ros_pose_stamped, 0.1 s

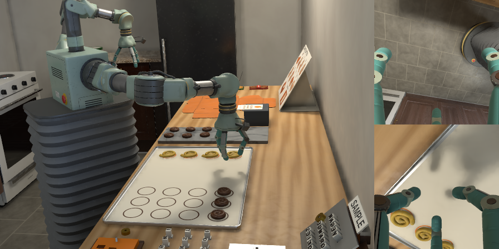R 324 -598 68, 0 -1 -100, -90 44 0, 57, tips 0 -37 146, 32 18 146, -31 18 146. L 441 440 247, 0 0 -100, 0 -100 0, 142, tips 0 82 147, 71 -41 147, -71 -41 147. Base. Camera -541 -1781 651, 49 82 -31, 85 -53 -7
right_pose: {position: {x: 0.3241, y: -0.5983, z: 0.0682}, orientation: {x: 0.528, y: -0.849, z: 0.001, w: 0.003}}
right_gripper: {position: 0.0565}
right_thumb: {thumb_x: 0.0000, thumb_y: -0.0365, thumb_z: 0.1464}
right_index: {index_x: 0.0317, index_y: 0.0177, index_z: 0.1463}
right_middle: {middle_x: -0.0312, middle_y: 0.0179, middle_z: 0.1462}
left_pose: {position: {x: 0.4412, y: 0.4403, z: 0.2468}, orientation: {x: -1.000, y: 0.000, z: 0.001, w: 0.000}}
left_gripper: {position: 0.1421}
left_thumb: {thumb_x: 0.0000, thumb_y: 0.0820, thumb_z: 0.1466}
left_index: {index_x: 0.0711, index_y: -0.0411, index_z: 0.1465}
left_middle: {middle_x: -0.0711, middle_y: -0.0410, middle_z: 0.1465}
base: {forward: 0.0000, left: 0.0000, turn_left: 0.000}

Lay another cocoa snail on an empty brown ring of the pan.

right_pose: {position: {x: 0.3860, y: -0.5327, z: 0.0677}, orientation: {x: 0.494, y: -0.869, z: -0.003, w: 0.000}}
right_gripper: {position: 0.0568}
right_thumb: {thumb_x: 0.0000, thumb_y: -0.0366, thumb_z: 0.1464}
right_index: {index_x: 0.0313, index_y: 0.0174, index_z: 0.1462}
right_middle: {middle_x: -0.0308, middle_y: 0.0177, middle_z: 0.1461}
left_pose: {position: {x: 0.4410, y: 0.4404, z: 0.2468}, orientation: {x: -1.000, y: 0.000, z: 0.000, w: 0.000}}
base: {forward: 0.0000, left: 0.0001, turn_left: 0.000}
